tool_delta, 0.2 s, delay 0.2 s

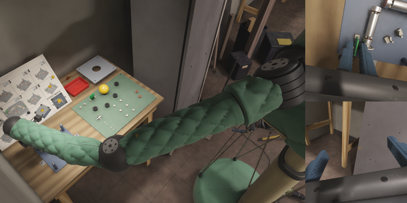R 548 1290 892, -97 14 17, 11 -34 93, 110. L -502 1069 584, 14 98 15, 75 0 -66, 13. Base. Camera 1983, 2 78 63, 100 -3 0

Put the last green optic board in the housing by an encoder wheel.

R500500500 L505500485500500500500 B500500500
